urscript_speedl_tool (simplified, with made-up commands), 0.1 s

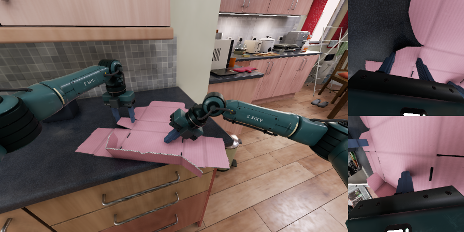R -22 340 364, -66 74 8, 75 66 5, 0. L -208 325 472, 4 100 -1, 99 -5 -13, 57. Base. Camera 356, 0 55 84, 100 0 0

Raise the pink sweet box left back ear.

right: speedl(in_tool([0.000, 0.000, 0.000, 0.00, 0.00, 0.00]), a=5)
right: rq_move(254)
left: speedl(in_tool([0.007, 0.063, -0.077, 0.12, 0.00, 0.03]), a=5)
left: rq_move(126)
set_base([0.000, 0.000, 0.00])
